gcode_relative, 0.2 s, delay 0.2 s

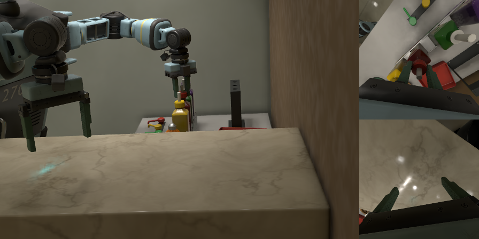R 551 -420 359, 0 1 -100, -50 -86 0, 110. L 372 543 194, -1 0 -100, 57 82 0, 36. Base. Camera 1243 -1279 705, -42 86 -29, 91 42 -7

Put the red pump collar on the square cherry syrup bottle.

T2 G91 G1 X0.0 Y0.0 Z0.0 A0.0 B-0.1 C-24.5 S31.5
